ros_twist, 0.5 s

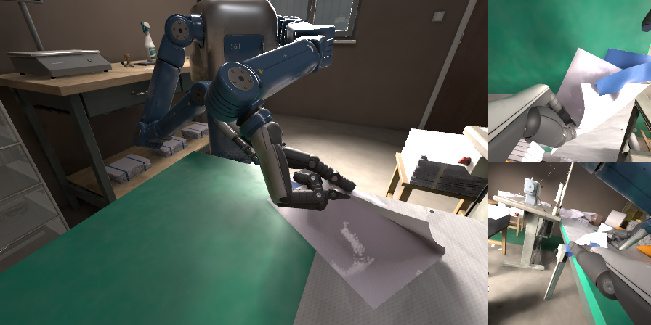R 535 -75 698, 9 33 -94, 92 33 21, 42, tips 79 147 106, 38 204 137, 6 218 145, -25 206 139, -57 174 121. L 913 -51 808, 44 88 -19, -31 35 88, 0, tips 17 -57 177, 24 -74 179, 9 -64 89, -14 -61 80, -31 -59 72. Camera 1182 -334 1062, -83 27 -49, 31 95 0

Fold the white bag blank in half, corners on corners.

right_twist: {linear: {x: 0.078, y: -0.020, z: -0.036}, angular: {x: -0.48, y: -0.05, z: -0.14}}
right_gripper: {position: 0.042}
right_thumb: {thumb_x: 0.000, thumb_y: 0.000, thumb_z: 0.000}
right_index: {index_x: 0.000, index_y: 0.000, index_z: 0.000}
right_middle: {middle_x: 0.000, middle_y: 0.000, middle_z: 0.000}
right_ring: {ring_x: 0.000, ring_y: 0.000, ring_z: 0.000}
right_little: {little_x: 0.000, little_y: 0.000, little_z: 0.000}
left_twist: {linear: {x: 0.000, y: -0.001, z: -0.001}, angular: {x: -0.02, y: 0.01, z: 0.00}}
left_gripper: {position: 0.000}
left_thumb: {thumb_x: 0.000, thumb_y: 0.000, thumb_z: 0.000}
left_index: {index_x: 0.000, index_y: 0.000, index_z: 0.000}
left_middle: {middle_x: 0.000, middle_y: 0.000, middle_z: 0.000}
left_ring: {ring_x: 0.000, ring_y: 0.000, ring_z: 0.000}
left_little: {little_x: 0.000, little_y: 0.000, little_z: 0.000}
